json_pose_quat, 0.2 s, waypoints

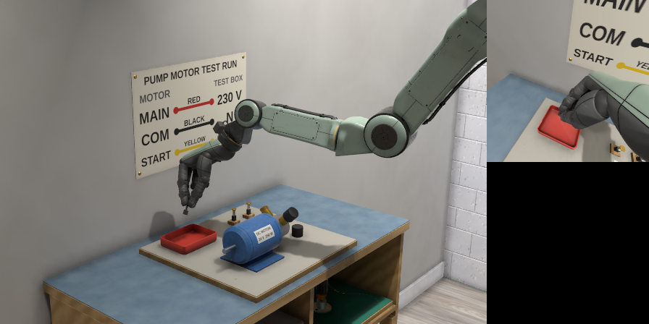R 768 75 131, 0 44 -90, 97 -21 -10, 0, tips 19 49 148, 30 62 150, 8 61 150, -13 49 74. Base. Camera -63 1484 751, 42 -86 -30, -90 -44 0
{"arm": {"position": [0.768, 0.075, 0.131], "rotation": [0.178, -0.765, -0.603, -0.141], "gripper": 0.000, "thumb": [0.019, 0.049, 0.148], "index": [0.030, 0.062, 0.150], "middle": [0.008, 0.061, 0.150], "ring": [-0.013, 0.049, 0.074]}, "base": [0.000, 0.000, 0.000]}

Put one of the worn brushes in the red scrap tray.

{"arm": {"position": [0.783, 0.090, 0.102], "rotation": [0.158, -0.765, -0.591, -0.201], "thumb": [0.020, 0.052, 0.148], "index": [0.030, 0.060, 0.149], "middle": [0.008, 0.059, 0.149]}}
